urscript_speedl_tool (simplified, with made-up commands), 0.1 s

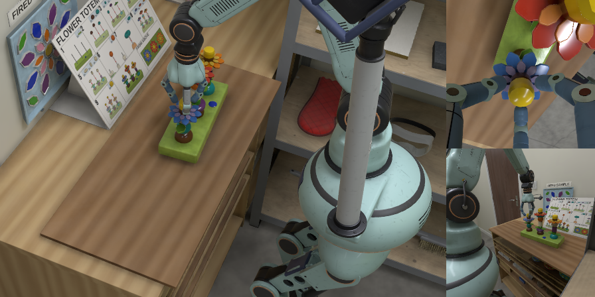R -6 1193 1224, 0 100 0, 91 0 -41, 39, tips 0 -28 146, 24 14 146, -24 14 146. Base. Camera 1378, 6 74 67, 100 -8 0

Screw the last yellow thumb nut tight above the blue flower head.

speedl(in_tool([0.000, 0.000, 0.000, 0.00, 0.00, 0.26]), a=5)
rq_move(222)
set_thumb([0.000, 0.034, 0.000])
set_index([-0.029, -0.017, 0.000])
set_middle([0.030, -0.015, 0.000])
set_base([0.000, 0.000, 0.00])
